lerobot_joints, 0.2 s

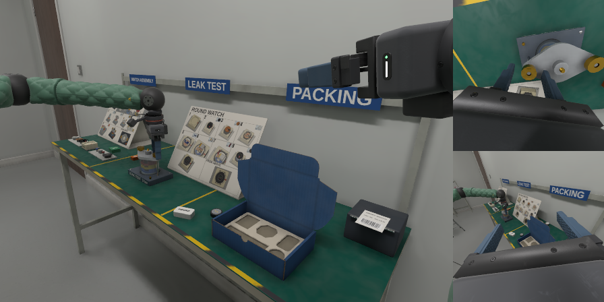R joints 28 35 34 125 -79 89 -22, 581 -453 436, 58 81 -11, 81 -56 15, 110. L joints 90 54 -93 106 -91 87 -149, 761 287 113, 0 0 -100, 37 93 0, 56. Torso joints 603. Base. Camera 255 -556 438, 69 65 -31, 69 -73 1
{"right_j1.pos": 28.1, "right_j2.pos": 35.1, "right_j3.pos": 34.1, "right_j4.pos": 125.1, "right_j5.pos": -78.7, "right_j6.pos": 89.2, "right_j7.pos": -22.4, "right_grip.pos": 100, "left_j1.pos": 90.4, "left_j2.pos": 54.1, "left_j3.pos": -93.3, "left_j4.pos": 106.3, "left_j5.pos": -90.9, "left_j6.pos": 86.9, "left_j7.pos": -149.2, "left_grip.pos": 50, "t1.pos": 603.4, "forward.pos": 0.0, "left.pos": 0.0, "turn_left.pos": 0.0}

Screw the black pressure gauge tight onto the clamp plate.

{"right_j1.pos": 28.5, "right_j2.pos": 35.4, "right_j3.pos": 33.9, "right_j4.pos": 125.0, "right_j5.pos": -78.7, "right_j6.pos": 89.2, "right_j7.pos": -22.0, "right_grip.pos": 100, "left_j1.pos": 91.6, "left_j2.pos": 54.1, "left_j3.pos": -93.4, "left_j4.pos": 106.1, "left_j5.pos": -90.0, "left_j6.pos": 87.5, "left_j7.pos": -149.6, "left_grip.pos": 50, "t1.pos": 599.2, "forward.pos": 0.0, "left.pos": 0.0, "turn_left.pos": 0.0}
